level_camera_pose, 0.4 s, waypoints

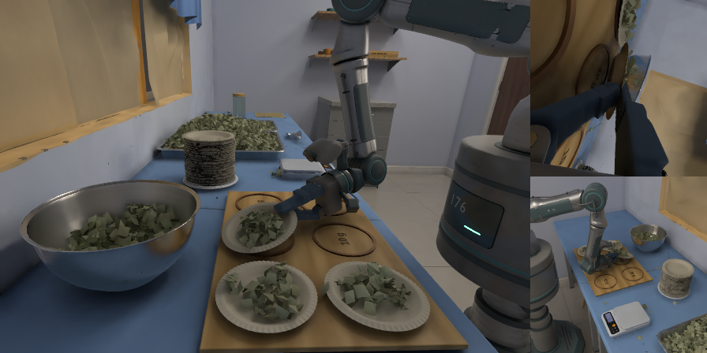R 46 271 559, -82 22 -52, -19 -98 -11, 1. Base. Camera 342, 1 33 94, 100 -3 0
R512568390418522448481402489001 B500500500

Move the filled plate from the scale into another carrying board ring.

R511569390424544452463410476026
